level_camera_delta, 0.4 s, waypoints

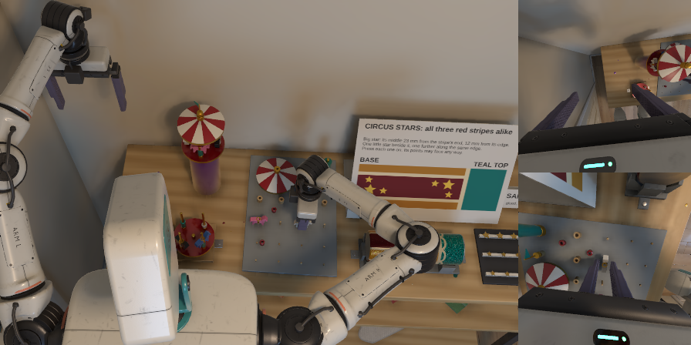R 154 1441 706, 0 100 0, -9 0 -100, 26. L -349 1086 819, 0 100 0, 100 0 -2, 128. Base. Camera 1483, 2 86 51, 100 -3 0

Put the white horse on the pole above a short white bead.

R500508500500500500500 L500500500 B500500500
